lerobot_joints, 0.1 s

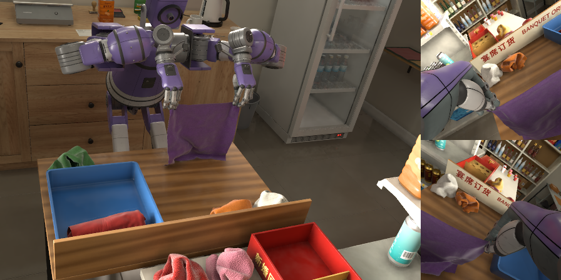R joints 135 36 -73 118 73 -98 79, 493 -57 260, 0 5 -100, 100 -1 0, 0, tips 13 41 125, 20 52 126, 4 50 126, -13 47 121. L joints 131 57 -68 121 77 -93 62, 494 179 260, 0 -5 -100, -100 0 0, 0, tips 12 -46 124, 22 -47 124, 4 -53 127, -13 -47 122. Torso joints 336. Base. Camera 1686 -533 927, -75 40 -52, 38 91 16
{"right_j1.pos": 135.0, "right_j2.pos": 35.9, "right_j3.pos": -73.4, "right_j4.pos": 117.6, "right_j5.pos": 73.5, "right_j6.pos": -98.3, "right_j7.pos": 79.4, "right_grip.pos": 0, "right_thumb_x.pos": 13.1, "right_thumb_y.pos": 41.2, "right_thumb_z.pos": 125.0, "right_index_x.pos": 19.7, "right_index_y.pos": 51.7, "right_index_z.pos": 125.9, "right_middle_x.pos": 4.1, "right_middle_y.pos": 49.6, "right_middle_z.pos": 125.5, "right_ring_x.pos": -12.7, "right_ring_y.pos": 46.8, "right_ring_z.pos": 121.3, "left_j1.pos": 131.1, "left_j2.pos": 57.4, "left_j3.pos": -68.3, "left_j4.pos": 121.3, "left_j5.pos": 77.1, "left_j6.pos": -93.2, "left_j7.pos": 62.2, "left_grip.pos": 0, "left_thumb_x.pos": 12.1, "left_thumb_y.pos": -46.5, "left_thumb_z.pos": 124.4, "left_index_x.pos": 22.3, "left_index_y.pos": -46.6, "left_index_z.pos": 124.5, "left_middle_x.pos": 4.0, "left_middle_y.pos": -53.3, "left_middle_z.pos": 127.4, "left_ring_x.pos": -12.8, "left_ring_y.pos": -47.2, "left_ring_z.pos": 121.9, "t1.pos": 336.0, "forward.pos": 0.0, "left.pos": 0.0, "turn_left.pos": 0.0}

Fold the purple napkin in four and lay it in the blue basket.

{"right_j1.pos": 133.5, "right_j2.pos": 35.1, "right_j3.pos": -74.3, "right_j4.pos": 113.3, "right_j5.pos": 71.0, "right_j6.pos": -96.1, "right_j7.pos": 76.1, "right_grip.pos": 0, "right_thumb_x.pos": 16.4, "right_thumb_y.pos": 61.4, "right_thumb_z.pos": 117.1, "right_index_x.pos": 19.4, "right_index_y.pos": 37.9, "right_index_z.pos": 120.1, "right_middle_x.pos": 4.6, "right_middle_y.pos": 44.0, "right_middle_z.pos": 122.8, "right_ring_x.pos": -12.6, "right_ring_y.pos": 47.6, "right_ring_z.pos": 121.6, "left_j1.pos": 129.5, "left_j2.pos": 55.6, "left_j3.pos": -69.2, "left_j4.pos": 117.3, "left_j5.pos": 74.5, "left_j6.pos": -91.2, "left_j7.pos": 59.9, "left_grip.pos": 0, "left_thumb_x.pos": 17.1, "left_thumb_y.pos": -64.6, "left_thumb_z.pos": 116.9, "left_index_x.pos": 20.0, "left_index_y.pos": -36.7, "left_index_z.pos": 119.9, "left_middle_x.pos": 4.8, "left_middle_y.pos": -42.8, "left_middle_z.pos": 122.1, "left_ring_x.pos": -12.8, "left_ring_y.pos": -47.2, "left_ring_z.pos": 121.9, "t1.pos": 336.0, "forward.pos": -0.1, "left.pos": 0.1, "turn_left.pos": 0.0}
